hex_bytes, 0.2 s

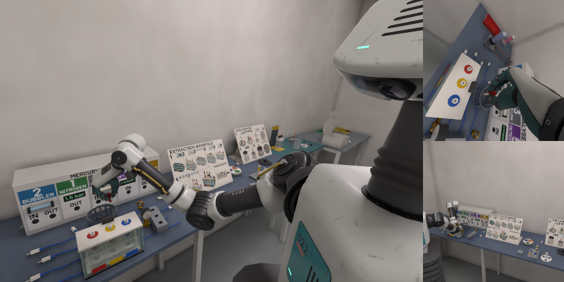R -339 442 603, -4 95 31, -90 10 -42, 6, tips 15 37 124, 24 57 125, 6 59 124, -10 43 56, -22 42 51. Base. Camera 685, 2 33 95, 100 -7 0

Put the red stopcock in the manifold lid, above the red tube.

8007FB7FF800800800FFF8008008008008008008008008008008008008008008008248C085A
